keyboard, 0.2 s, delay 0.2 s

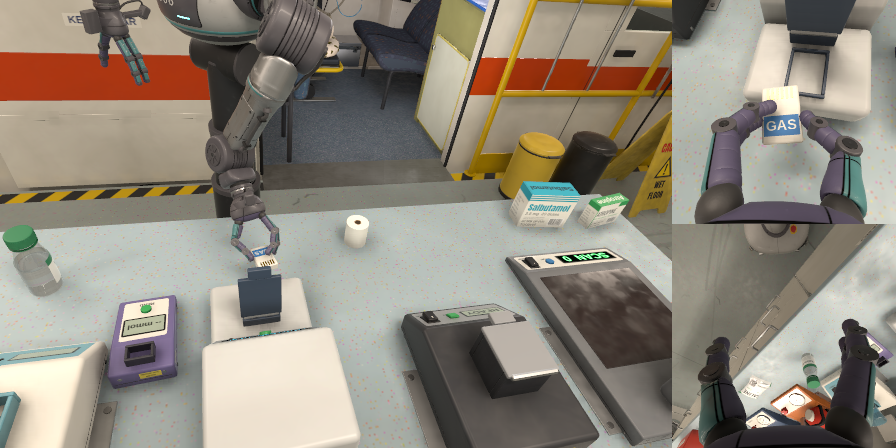R -338 309 710, 0 100 0, 84 0 -54, 83, tips 0 -50 96, 8 49 97, -8 49 97. L -78 502 485, 36 67 -65, -92 15 -36, 22, tips 0 18 96, 8 -11 95, -8 -21 97. Camera 580, 6 66 75, 100 -9 0

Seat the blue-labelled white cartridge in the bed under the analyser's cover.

L> a2 f1 s9 e6 x14
